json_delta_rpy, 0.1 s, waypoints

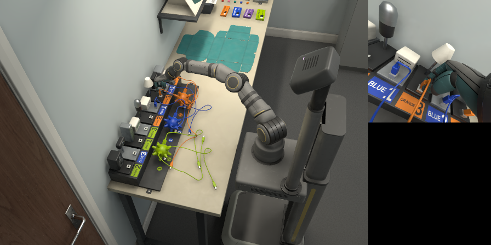R 655 -232 123, 7 20 -98, 99 -13 4, 0, tips 11 30 105, 17 49 107, 6 38 53. Base. Camera 73 1019 1491, 22 -60 -77, -96 -27 -7

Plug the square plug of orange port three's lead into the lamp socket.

{"arm": {"position": {"x": 0.2, "y": 0.7, "z": -3.3}, "rotation": {"roll": -5.7, "pitch": 1.5, "yaw": -3.1}, "thumb": {"thumb_x": 3.6, "thumb_y": 19.6, "thumb_z": -7.1}, "index": {"index_x": -0.2, "index_y": -18.7, "index_z": -8.5}, "middle": {"middle_x": 0.0, "middle_y": 0.1, "middle_z": 0.4}}, "base": {"forward": 0.3, "left": 0.3, "turn_left": 0.0}}
